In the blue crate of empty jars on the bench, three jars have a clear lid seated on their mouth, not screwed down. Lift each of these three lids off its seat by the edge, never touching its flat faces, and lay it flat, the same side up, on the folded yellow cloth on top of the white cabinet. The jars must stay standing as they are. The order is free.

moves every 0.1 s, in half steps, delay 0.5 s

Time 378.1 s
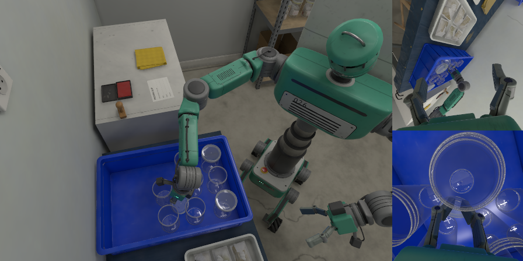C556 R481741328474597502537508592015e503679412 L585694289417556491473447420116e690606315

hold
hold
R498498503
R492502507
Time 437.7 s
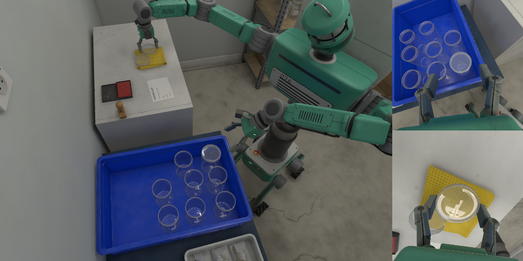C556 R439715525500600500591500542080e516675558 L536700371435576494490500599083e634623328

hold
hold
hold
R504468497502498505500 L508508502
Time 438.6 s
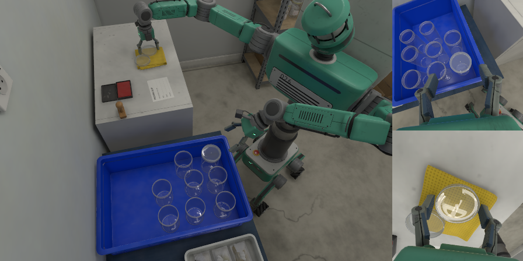C556 R440716525500600500591500542087e517675559 L536700371435576494490500599083e634624328

R548478401501488521500 L516528504
R549484399499488520500 L516528504500502500500
R549490399499486520500 L514526503499504502500
R550494397497484519500 L514524503
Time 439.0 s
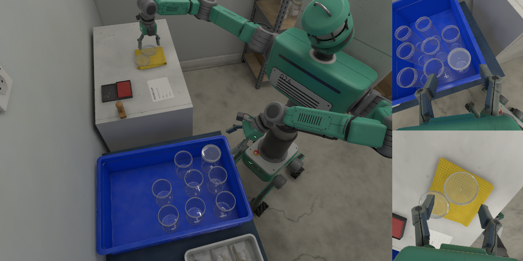C556 R443704518489599502588509546087e518675560 L538705371435576494491500600083e633626326

R549496399495484518500 L513522502500502500500
R549498399495484518500e472494470 L510518503
R551498398495482515500 L508510502500502500500
R553498399493480510500
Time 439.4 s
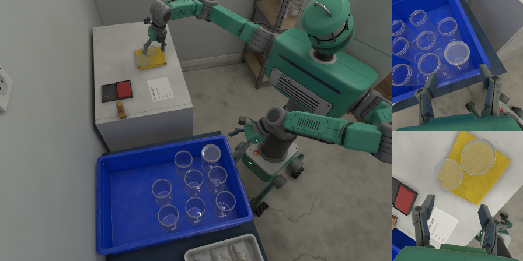C556 R453698495471596501580524555087e516673558 L541713372435576496494500600083e632630324

R553494399492478507500
R553496399491476504500
R553496399490476502500
R554496402492476498500e468486439
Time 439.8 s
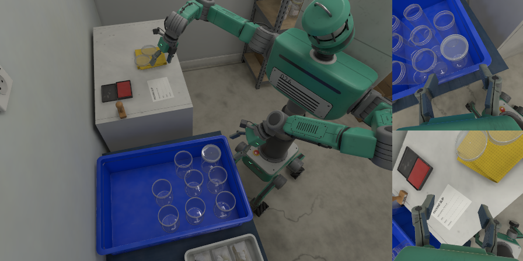C556 R463698473458591495569535563087e511671552 L543717372435576497495500600083e631633323

R554496402494476495500e467488432
R557498401496476491500e468486426
R557496401498476490500e470484418
R559496402502478487500
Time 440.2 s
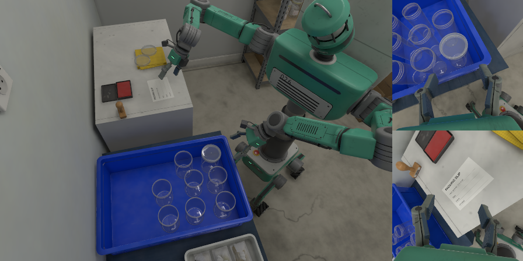C556 R473698454455588485558542570087e506668544 L543718372435576497496500600083e631632323

R558498404506480488500
R560498405509482487500
R560498405510484485500e488484391
R559498406512484486500e495490385
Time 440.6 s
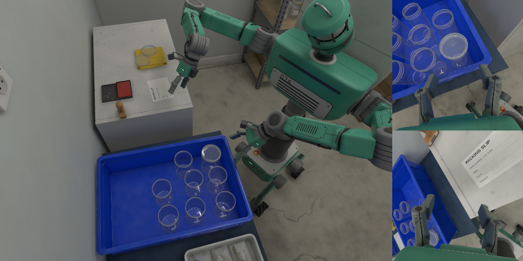C556 R485698430463589473545542578087e498663525 L543718372435576497496500600083e631632323

R560502407513486487500e502492380
R561504406515488488500e511492376
R559510406517488488500e519496378
R557518410517488488500e527504381
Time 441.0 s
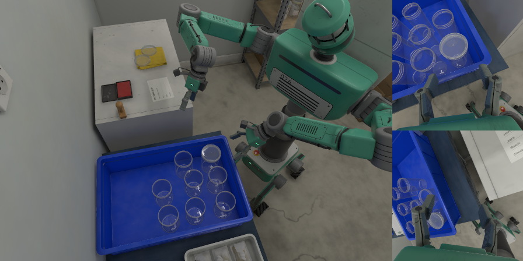C556 R497699410476593474538534586087e494658503 L543718372435576497496500600083e630632323

R551528421517488488500e531512390
R545538433517490488500e531522404
R532542455515492492500
R516538477512492495500 L502498501
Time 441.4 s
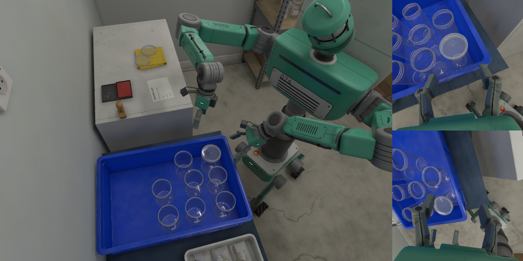C556 R508699392487597481532522592087e495656483 L543717372435576497496500600083e630632323

R508524493
R503506499501500498500
hold
R501496503
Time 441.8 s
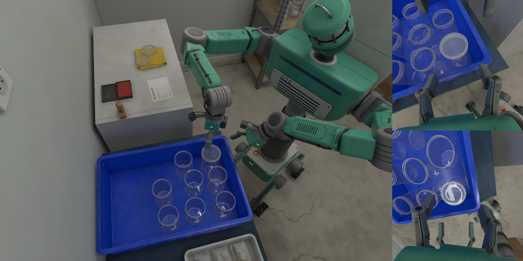C556 R519707373498600496525504597087e503659457 L543717372435576497496500600083e630632323

hold
hold
R501498503
R500500504
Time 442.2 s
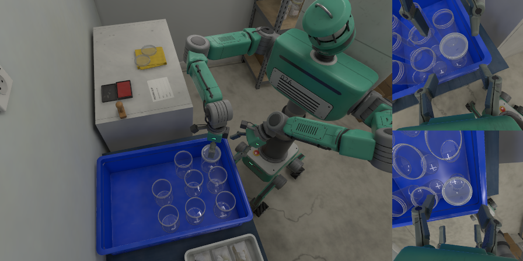C556 R521712371500600500523500597087e503661454 L543718372435576497496500600083e630632323

hold
hold
hold
R498518499500494500503 L487510504500496500500e482520500
R497540496500490500500 L470524505500494500500
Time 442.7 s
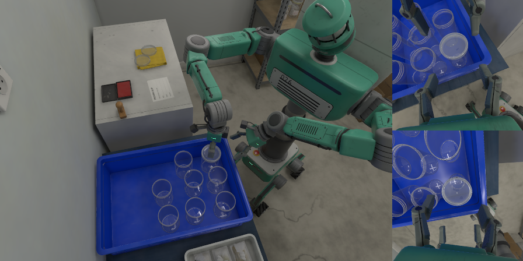C556 R520712371500600500523500597087e503661454 L543718372435576497496500600083e630632323

R496554498500488500500e498536490 L462534505500494500500
R498552499500488500500e497534496 L462532501499492502500
R502544501e499530493 L464532500501492503500
R502530501 L465532498501494503500
R503514499 L464534495499496502500
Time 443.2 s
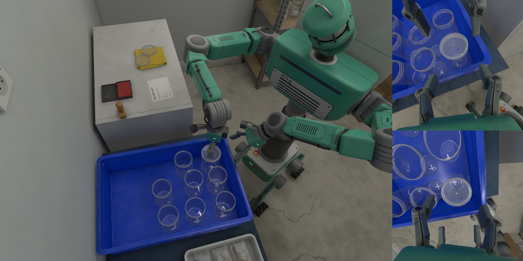C556 R520713371500600500521500598087e503661455 L542718373435576496495500600083e629634323

L464536495
L464532495
L466530496
L472526497
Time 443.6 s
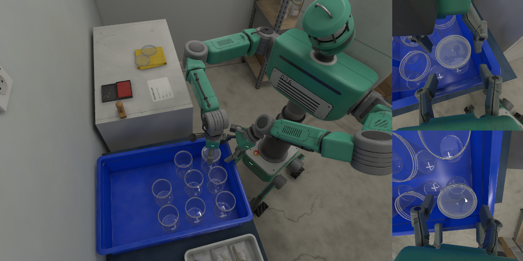C556 R519726371500600500514500599090e502669454 L533727373435575493489500599083e619642327

L481518497
L491508500
hold
hold
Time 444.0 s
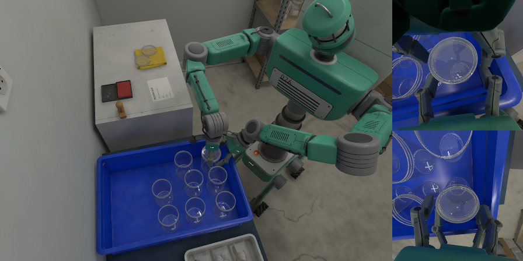C556 R519727371500600500514500599090e502669454 L525734372435575492487500599083e614647329

R502498501500500500475 L503498499500500500473
L503498499
hold
hold
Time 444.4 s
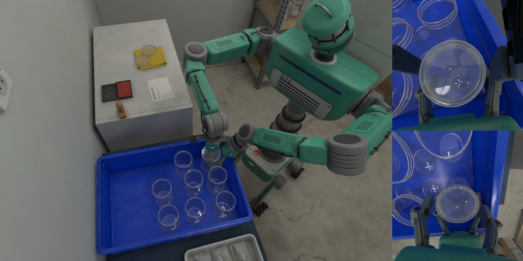C556 R519727371500600500514500599090e502669454 L520739371435575492487500599083e611651331

hold
hold
hold
hold
R503504499499494502500
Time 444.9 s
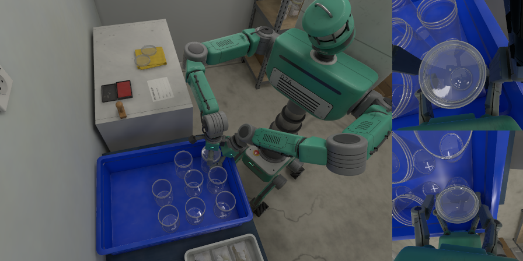C556 R519727371500600500514500599080e502669454 L520739371435575492487500599080e611651331

R503512499499484502500
R504516500500472500500
R504518500500462500500
R504520502500458500500e499522497
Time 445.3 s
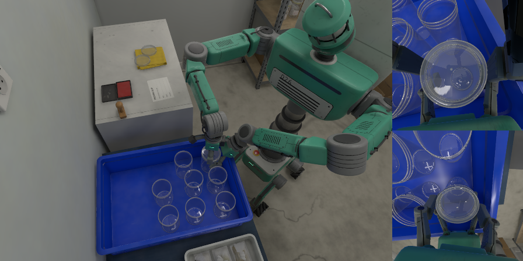C556 R519727371500600501514499599080e502669454 L520739371435575492487500599071e611651331

R504522502500456500500
R504522502500450500500
R504522502500448500500
R504522502500466500500
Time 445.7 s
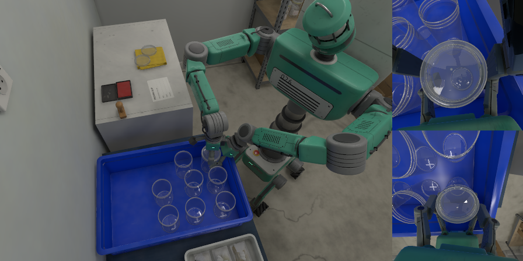C556 R519727371500600500499500600080e502669453 L520739371435575490485500599071e610652331

R504522502500486500500
hold
hold
R500498500500500500500
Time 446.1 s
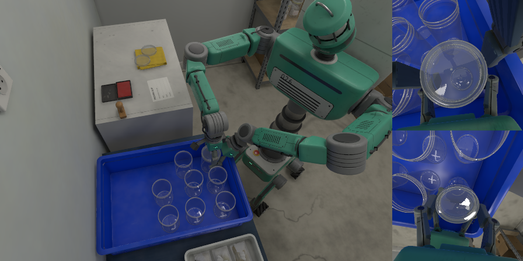C556 R519727371500600500467500594080e502669453 L520739371435575491486500599071e610651331

hold
hold
hold
R502496501
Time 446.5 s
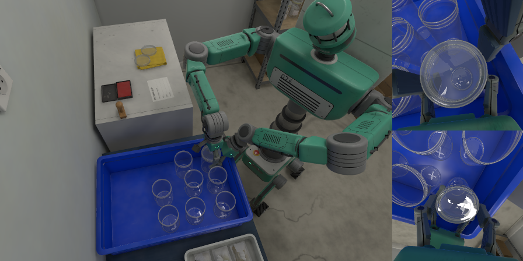C556 R519727371499600500461500592080e502669453 L520739371435575491486500599071e610651331

hold
hold
hold
hold
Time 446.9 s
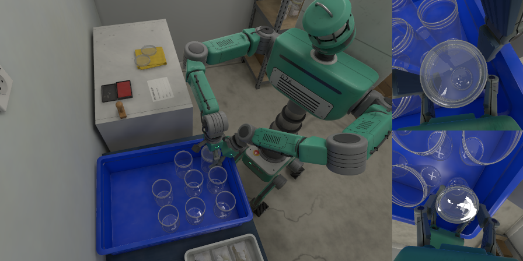C556 R519727371500600500462500592080e502668454 L520739371435575491487500599071e611651331

L504496502500500500511
hold
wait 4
R504504502 L513486500
R505516503 L534466504
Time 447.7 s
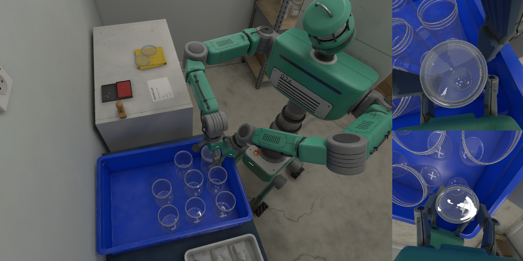C556 R519727371500600500461500592080e502668454 L520739371435576491487500599071e611651331

R505522503500498500500 L553448507
L563440507
R504522502501476498500 L564438506e547454479
R504522502501434498500e499520497 L560442506e546458481
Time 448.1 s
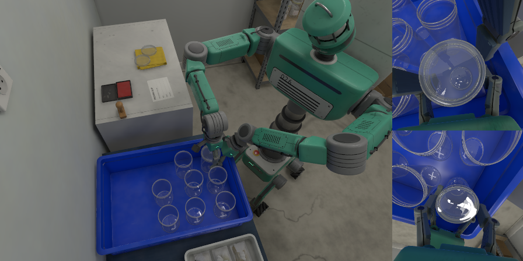C556 R519727371500600500461500592080e502668454 L521739371435576492487500599083e611651331

R504522502501402498500e498522499 L553452507e539462489
R503522504501390498500e499522497 L542464506500500500500
R503522504502388501500e500520496 L528476503
R503522504502390501500e500518496
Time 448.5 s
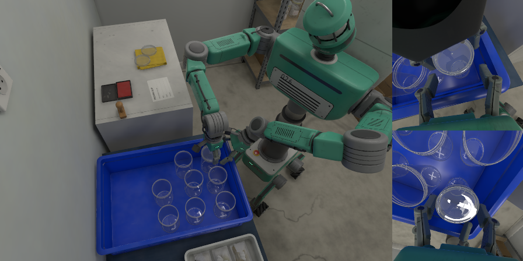C556 R519727371499600500460500591080e502668453 L532728373435575491487500599083e617643328

R502522505502408501500e500512500
R502522505502442501500e500512500
R502516505502472501500
R500504504502488501500
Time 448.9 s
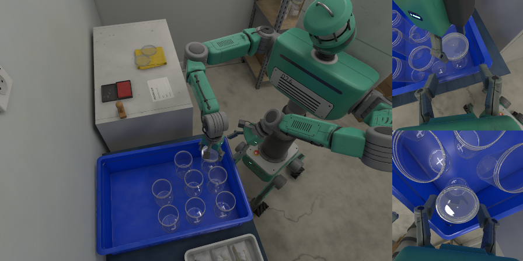C556 R519727370499600499407500536080e502670454 L543718374434575492487500599083e626634325

R502498505
R502496505
hold
hold
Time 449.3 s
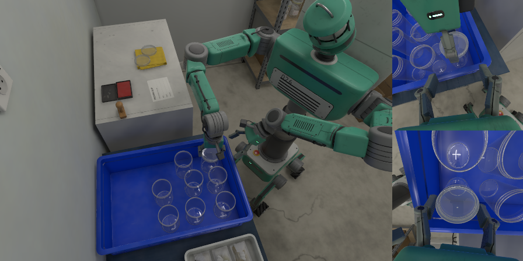C556 R519727370500600499400500490080e502670454 L543718374434575492487500599083e627633325

R502496501
hold
hold
R503496499
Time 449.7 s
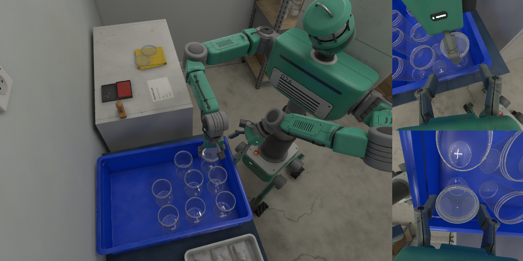C556 R519727371500600500401500488080e502669454 L543718374435575492487500599083e627633325

hold
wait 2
R502496501500500500510
R502496501500500500508
hold
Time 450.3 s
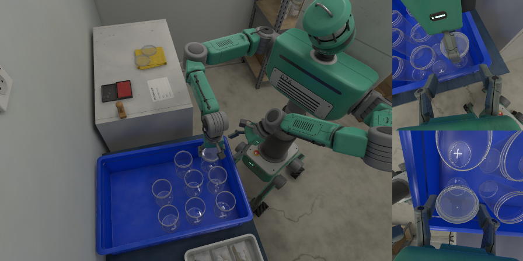C556 R519727371500600500401500488080e502669454 L543718374435575492487500599083e627633325

hold
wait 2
R504494502500504500500
R504484502500510500500
R502482501500534500500e502498496
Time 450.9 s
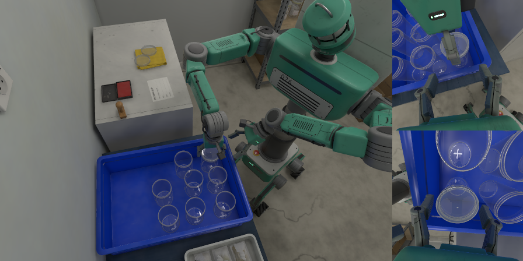C556 R519726371500600500401500488090e502669454 L543718374435575492487500599083e627633325

R502488501500570500500e502500496
R502498501500594500500e503500495
R503498499500602500500
R502496501500604500500e503498495
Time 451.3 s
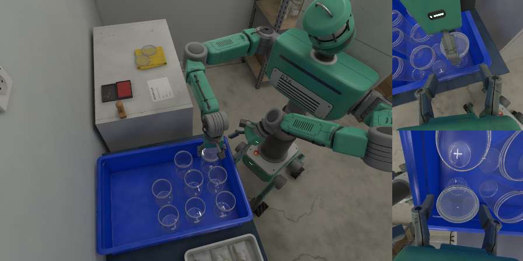C556 R520726371500600500400500490088e502669454 L543718374435575492487500599083e627633325

R502494501500604500500
R502498501500604500500e502500496
R502498501499604502500
R504498502500604500500e502500496
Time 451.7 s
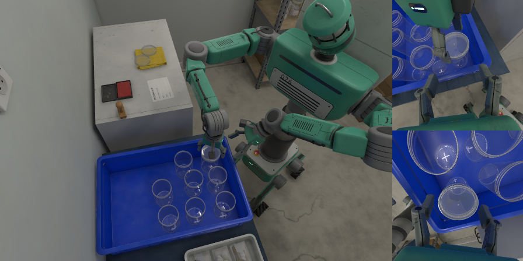C556 R520725371500600500414500550088e503667454 L543718374435575492487500599083e627633325

R504496502498604499500
R502498501500604500500e503500495
R502496501500604500500 L502496501
R502496501500604500500e503498495
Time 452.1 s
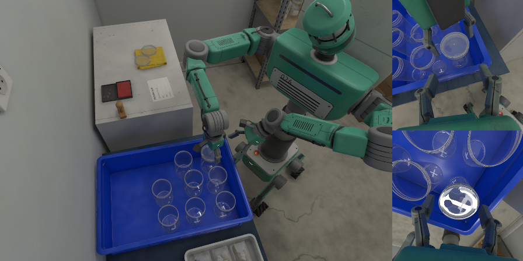C556 R519724371500600500464500593088e503666454 L543718374435575492487500599083e627633325

R502496501500604500500
R502498501500604500500e503498495
R502496501500604500500
R504498502500604500500e503498495
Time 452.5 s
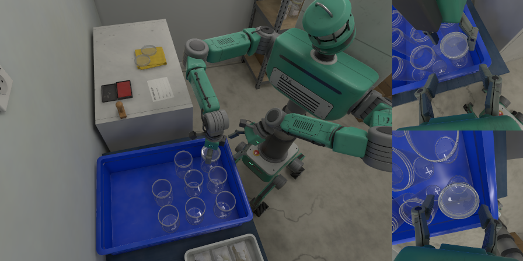C556 R519724371500600500539500592088e503665454 L543718374435575492487500599083e627633325

R502496501500604500500
R502502501500586500500
R502510501499554502500e501504498
R504512502500524500500e499516497
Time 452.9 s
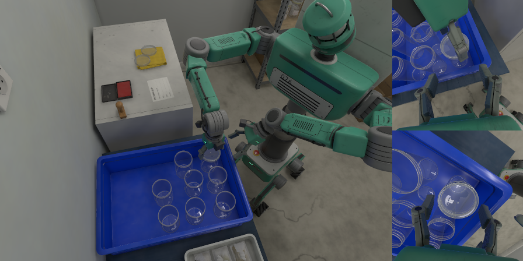C556 R519724371500600500592500540088e503664454 L543718374435575492487500599083e627633325

R502506501500508500500
hold
hold
R502496501500500500482
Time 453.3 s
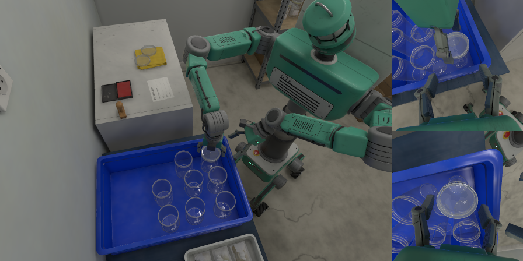C556 R519725371500600500597500474088e504661453 L543718374435575492487500599083e627633325

hold
hold
hold
hold
hold
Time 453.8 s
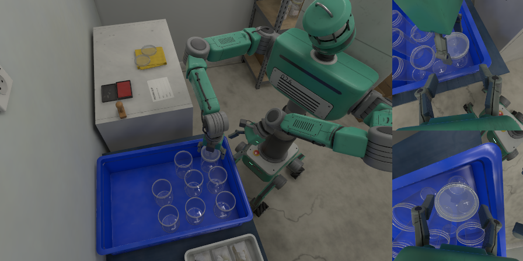C556 R520727371500600500595500468088e503663453 L543718374435575492487500599083e627633325

hold
hold
R502510501
R502520501500498500500
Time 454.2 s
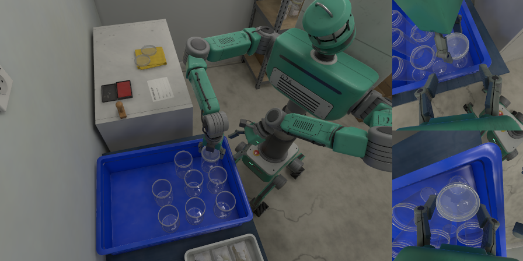C556 R519727371500600500595500468079e503663453 L543718374435575492487500599083e627633325

R502522501500492500500
R502524501500482500500
R502522501500448500500e497520501
R502522501500414500500e497526496
R501522503502398501500e498520499
R501522503502394501500e498520499
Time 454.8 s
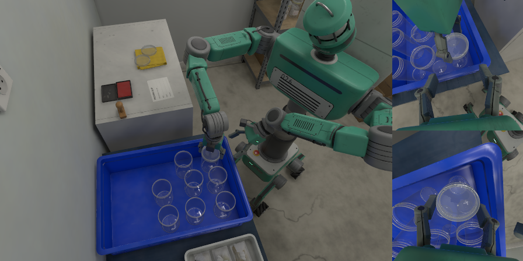C556 R520727371500600500595500469079e503663453 L543718374434575491487500599083e627633325

R499522502502394501500e498520499
R499522502502394501500e499520497
R499522502501394503500e499518497
R499522502501394503500e499518497
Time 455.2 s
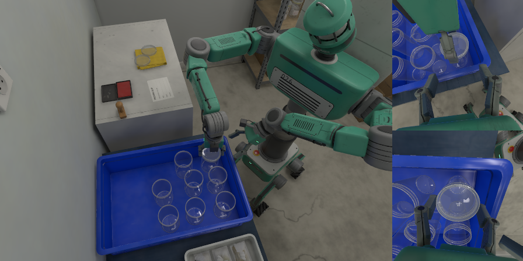C556 R520726371500600500599500512079e503664453 L543718374435575491487500599083e627633325

R497522501500394500500e498518499
R498522499500394500500e498520499
R500522500500394500500e498520499
R500522500500394500500e499518497
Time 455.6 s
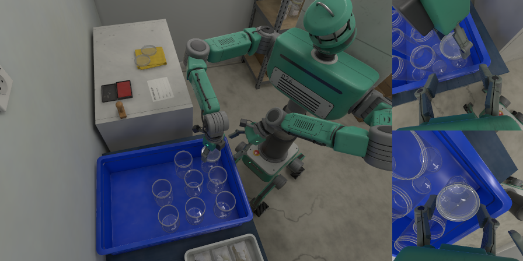C556 R520726371500600500563500577079e503666453 L543718374435575491487500599083e627633325

R502522501500394500500e499518497
R502522501500394500500e499518497
R502522501502394501500e500520496
R502522501502394501500e500520496
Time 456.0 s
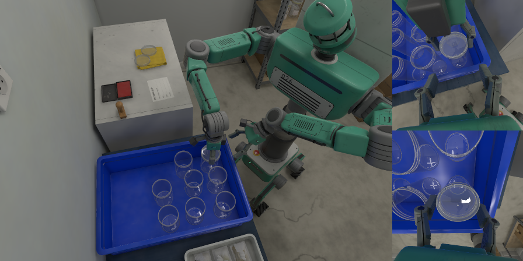C556 R520726371500600500492500600079e503667453 L543718374434575491487500599083e627633325

R504522502502394501500e500518496
R504522502502398501500e501518494
R503524504504426502500
R500520504504460502500
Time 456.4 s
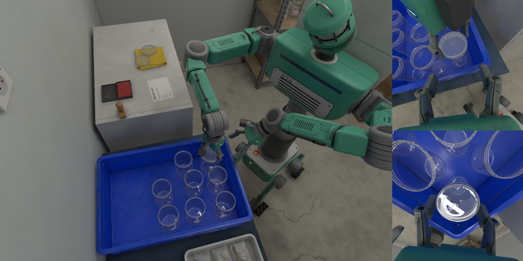C556 R519726371500600499425500567079e503668454 L543718374435575491487500599083e627633325

R502504505502482501500
R502482505
R502452505502504501500
R503430504502510501500e506470496
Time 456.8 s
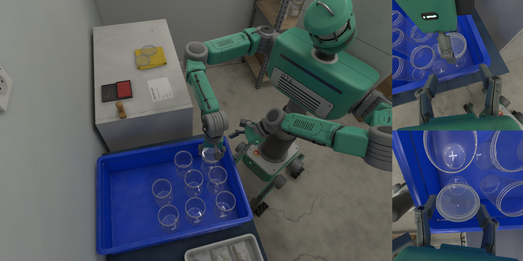C556 R520726370500600499400500497079e502669453 L543718374435575492487500599083e627633325

R504448502
hold
hold
hold
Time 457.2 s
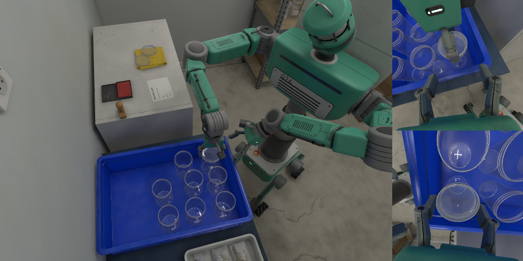C556 R519724370500600500401500489079e502668454 L542718374435575492487500599083e627633325

hold
hold
hold
hold
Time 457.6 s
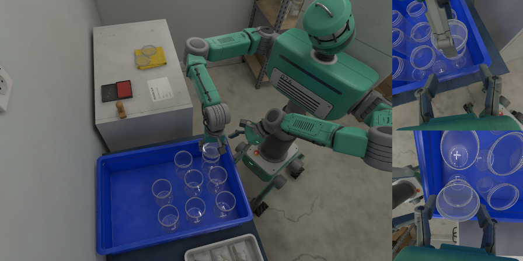C556 R520716371500600500400500493079e503663454 L542718374435575492487500599083e627633325

hold
R498472508500508500500
R493444519500516500500
R478430543500524500500e487472538
R464434567500530500500e477478562
R450448585500532500500e472484582
R447464592500532500500e474488588
R445480595500532500500e476498591
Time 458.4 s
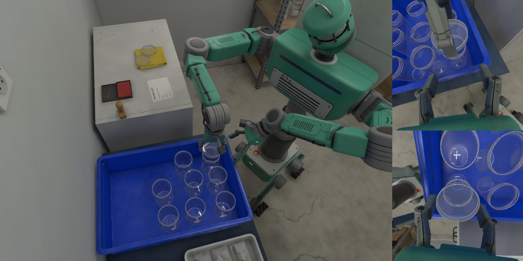C556 R519713372500600500400500497079e503660455 L542718374435575492487500599083e627633325

R445488595501532498500e481504591
R444492597503534499500e485508591
R446494598502534501500e491508594
R448496599502532501500e496510592
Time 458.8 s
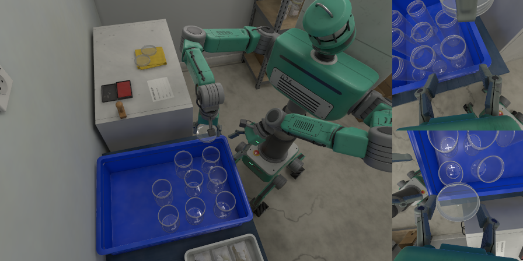C556 R511701386500600499402500519079e497656472 L543718374435575492487500599083e627633325

R449498597500530500500e501510590
R451498596500532500500e505516588
R452496599502532501500e510514586
R456496601502532501500e514518583
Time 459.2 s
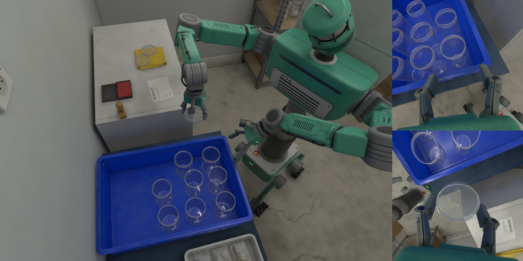C556 R500699404500600499408500539079e494656488 L542718374435575492487500599083e627633325

R456496601502532501500
R457496602502532501500
R459496603500532500500
R461496604500532500500
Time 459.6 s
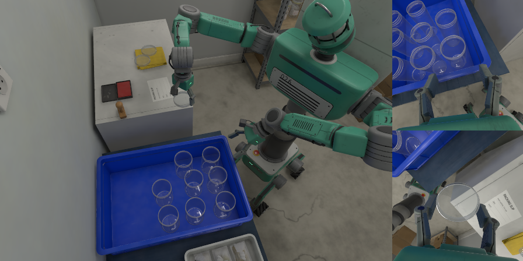C556 R488699425500600499420501560079e494659509 L542718374435575492487500599083e627633325

R461496604502532501500
R463496604502532501500
R465496604502532501500
R466500606500532500500
